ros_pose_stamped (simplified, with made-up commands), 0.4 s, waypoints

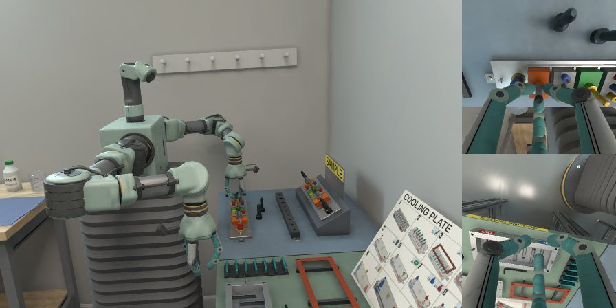R 259 -462 985, 0 0 -100, 31 95 0, 30, tips 0 -22 147, 20 12 147, -20 12 147. L 378 212 917, 1 0 -100, 50 -87 0, 17, tips 0 17 146, 14 -8 146, -14 -8 146. Base. Camera 347 -1332 1502, 1 97 -25, 100 -2 -6
right_pose: {position: {x: 0.2593, y: -0.4625, z: 0.9849}, orientation: {x: 0.157, y: 0.988, z: 0.000, w: 0.002}}
right_gripper: {position: 0.0297}
right_thumb: {thumb_x: 0.0000, thumb_y: -0.0225, thumb_z: 0.1466}
right_index: {index_x: 0.0196, index_y: 0.0119, index_z: 0.1467}
right_middle: {middle_x: -0.0200, middle_y: 0.0116, middle_z: 0.1466}
left_pose: {position: {x: 0.3785, y: 0.2117, z: 0.9168}, orientation: {x: 0.966, y: 0.259, z: 0.002, w: 0.001}}
left_gripper: {position: 0.0166}
left_thumb: {thumb_x: 0.0000, thumb_y: 0.0165, thumb_z: 0.1457}
left_index: {index_x: 0.0139, index_y: -0.0082, index_z: 0.1460}
left_middle: {middle_x: -0.0141, middle_y: -0.0079, middle_z: 0.1462}
base: {forward: 0.0000, left: 0.0000, turn_left: 0.000}

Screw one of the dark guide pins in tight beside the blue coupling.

right_pose: {position: {x: 0.2592, y: -0.4625, z: 0.9849}, orientation: {x: 0.157, y: 0.988, z: 0.000, w: 0.002}}
right_gripper: {position: 0.0298}
right_index: {index_x: 0.0197, index_y: 0.0119, index_z: 0.1466}
right_middle: {middle_x: -0.0194, middle_y: 0.0116, middle_z: 0.1469}
left_pose: {position: {x: 0.3784, y: 0.2127, z: 0.9321}, orientation: {x: 0.966, y: 0.259, z: 0.002, w: 0.002}}
left_gripper: {position: 0.0201}
left_thumb: {thumb_x: 0.0000, thumb_y: 0.0187, thumb_z: 0.1468}
left_index: {index_x: 0.0153, index_y: -0.0091, index_z: 0.1464}
left_middle: {middle_x: -0.0155, middle_y: -0.0085, middle_z: 0.1460}
base: {forward: -0.0001, left: 0.0000, turn_left: 0.001}
